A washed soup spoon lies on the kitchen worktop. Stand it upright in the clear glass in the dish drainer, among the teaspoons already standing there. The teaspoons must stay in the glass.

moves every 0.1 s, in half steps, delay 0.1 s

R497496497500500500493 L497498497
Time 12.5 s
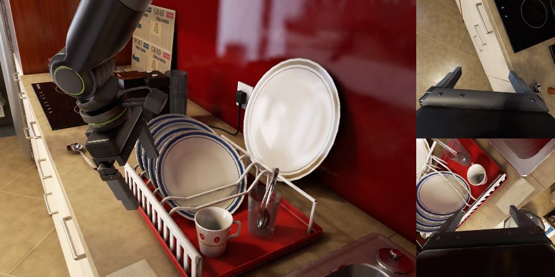C526 R474585379530593520485525405110e491476338 L333602501512587547598484505110e302587415

R503496500503502500500
R508494503507508502487 L499500499
R520492506511514500500e518568404
R521496505508514500500e515582407
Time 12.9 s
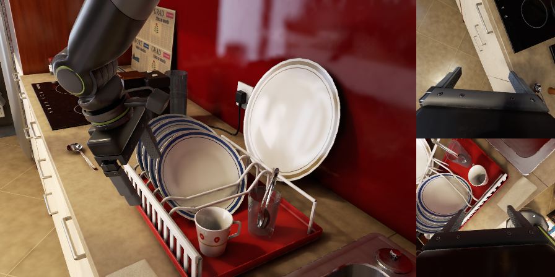C526 R477585381531592523479530407097e494485326 L333602501512588547599484505110e302587415

R511498500e506552451
Re501516486
R497496500
hold
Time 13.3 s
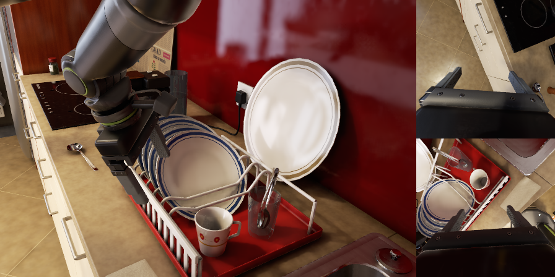C526 R478585381531592523476531408097e494492319 L333602501512588547599484505110e302587415

hold
hold
R508496506507508502493e502538473
R513496520511514503487e502580452
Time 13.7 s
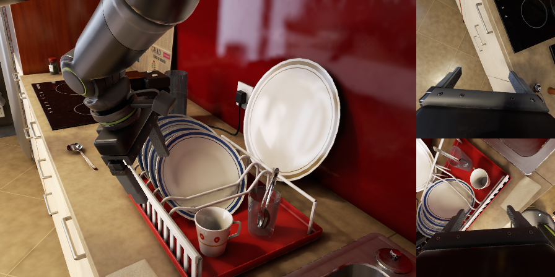C526 R479585383531592524472534410097e495495317 L333602501512588547599484505110e302587415

R509502530510516507500e496638446
R499508537509516510500
R494510541509516510500
R486512556508516512490
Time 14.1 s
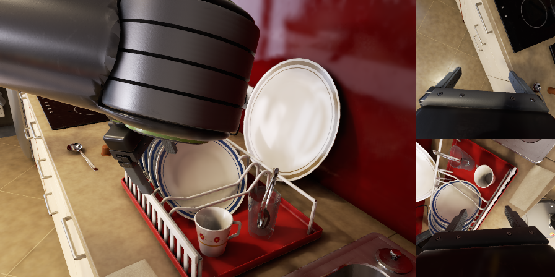C526 R480587390528592527460536416084e493526309 L333602501512588547599484505110e302587415

R474514575509516516500
R465514589511516517493
R458512602511516520500
R452514610509514522494
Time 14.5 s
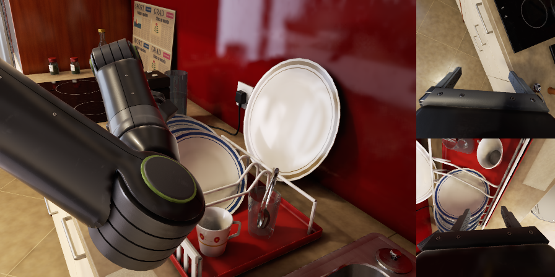C526 R473590410518594530445535424070e481565328 L333602501512588547599484505110e302587415

R450518608509512522500
R446522604508512523493
R441528598505510523500
R437534594502508520493 L497498497
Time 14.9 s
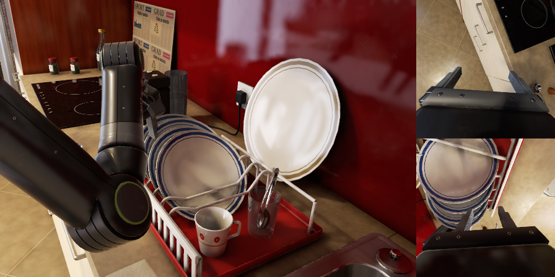C526 R462596434504594534433527431057e462582354 L333602501512588547599484505110e302587415

R431542588499508520500
R425548580499506520494
R421550573498504518500
R417550569496502517500
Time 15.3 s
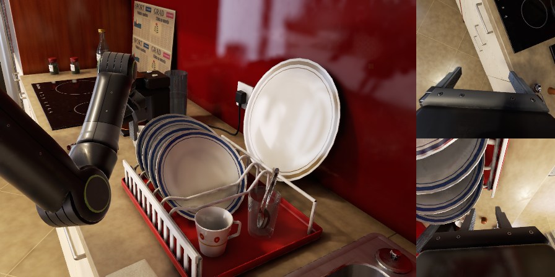C526 R445606453490594532427515433044e443588371 L333602501512588547599484505110e302587415

R414550563496502517500
R414550557497502514500
R417546549497502511500
R428538540498502510500
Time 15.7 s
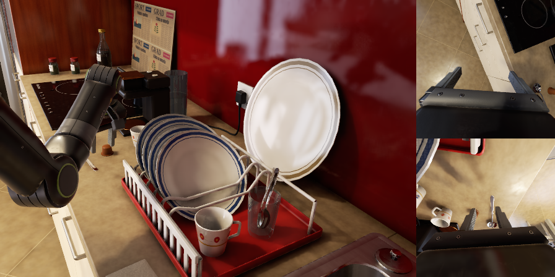C526 R426617467480594528425504434044e427587382 L333602502512588547598484505110e302587415

R447528528498502507500
R464518517498500504500
R483508505
R497502497
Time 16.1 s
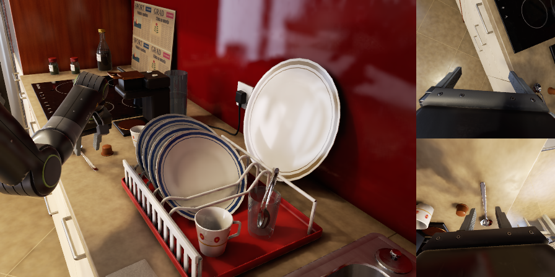C526 R417622472476593527425500434044e421586386 L332602502512588547598483505110e302587415

hold
hold
hold
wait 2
R502498496
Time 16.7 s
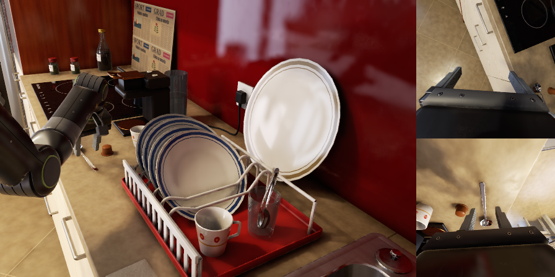C526 R417622472476593527425500434044e421586386 L333602501512588547598484505110e302587415

hold
hold
hold
R500502497
R501506499
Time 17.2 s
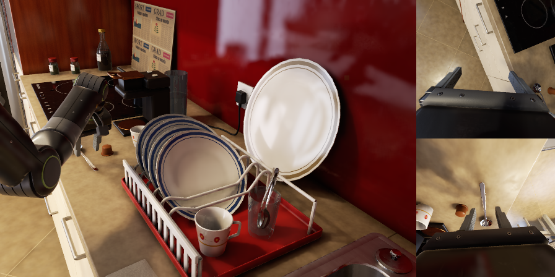C526 R417622471476593527425500434044e421586385 L333602501512588547598484505110e302587415

R501508499
R500510500501500501486
R500510500
R501508499
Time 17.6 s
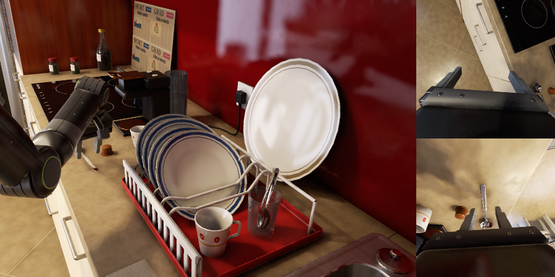C526 R417625472476593527425500434044e421586385 L333602501512588547598484505110e302587415

R501508499
R501510499500502500500
R501510499
R501510499
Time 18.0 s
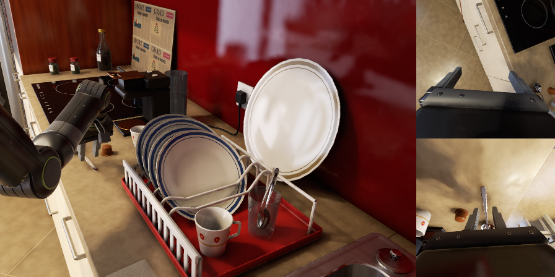C526 R418627472476593527425500434030e421587385 L333602501512588547598484505110e302587415

R500510500
R500508497
R500506497
R500508497
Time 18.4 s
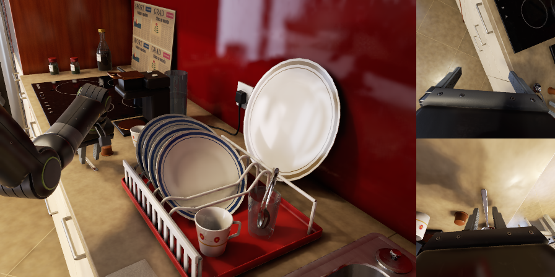C526 R418629472476593527425500434030e421587385 L333602501512588547598484505110e302587415

R499506499
R499504499
R500502497
R500502497
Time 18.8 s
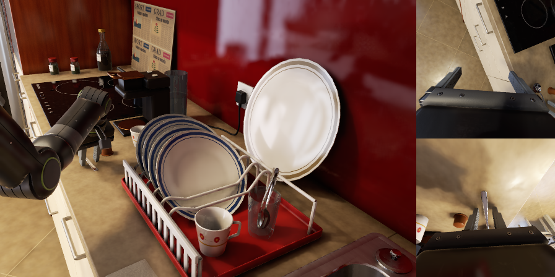C526 R418631472476593527425500434030e421587385 L333602501512588547598484505110e302587415

R500502497
R500502497
R500502497
R499502499
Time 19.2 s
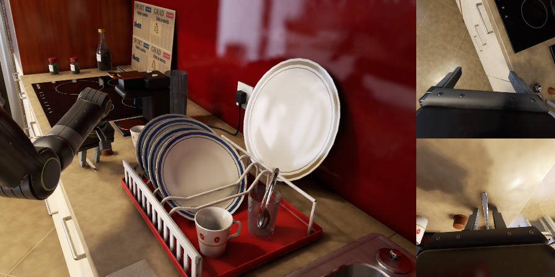C526 R418632472476593527425500434030e421587384 L333602501512588547598484505110e302587415

R500504500
R499506499
R500498497
hold
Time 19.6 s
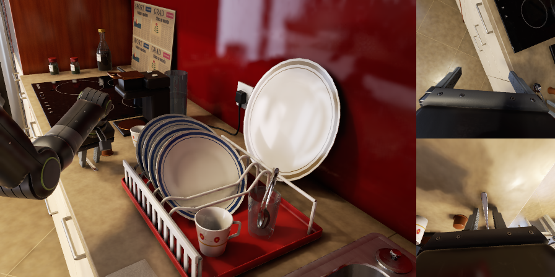C526 R418632472476593527425500434030e421587385 L333602501512588547598484505110e302587415

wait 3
R499498499
R499498499500500500470
hold
hold
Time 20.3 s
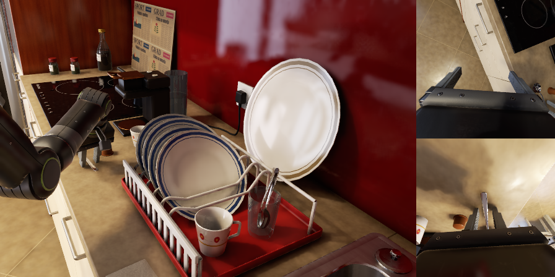C526 R418632472476593527425500434030e421587385 L333602501512588547598484505110e302587415

hold
hold
hold
hold
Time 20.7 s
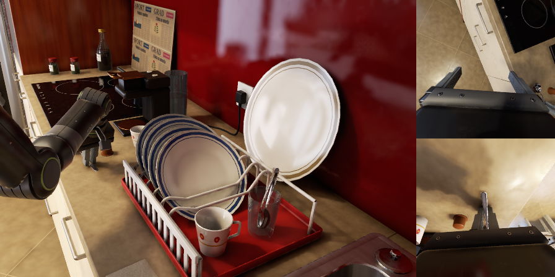C526 R418632472476593527425500434009e421587385 L333602501512588547598484505110e302587415

hold
R501496499
R500488497
R500476497
R500466497
R500468497
